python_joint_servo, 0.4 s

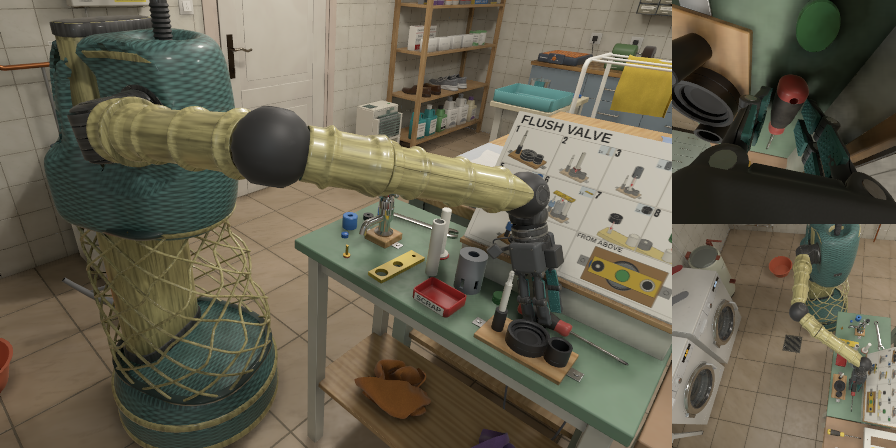R joints 102 20 64 71 86 66 -104, 995 -95 32, 36 -15 -92, 38 92 0, 42. Torso joints 515. Camera 880 -894 587, -33 81 -48, 92 40 3
arm.servo_j([1.783, 0.347, 1.109, 1.236, 1.494, 1.154, -1.814])
arm.gripper.move(0.042)
torso.move(0.515)

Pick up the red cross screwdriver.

arm.servo_j([1.777, 0.346, 1.106, 1.237, 1.489, 1.147, -1.810])
